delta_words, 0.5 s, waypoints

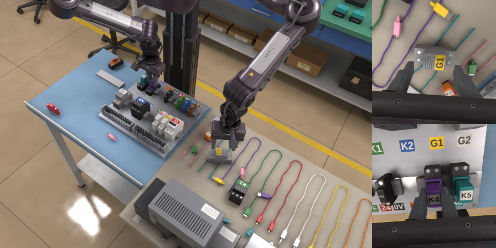R -107 943 941, 0 100 0, -82 0 58, 20. L 174 912 594, -1 100 -1, -100 -1 7, 64. Base. Camera 1813, 3 80 60, 100 -4 0

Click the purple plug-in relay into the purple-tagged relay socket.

R down 20 tipaway 0 close 20 L right 0 B500500500
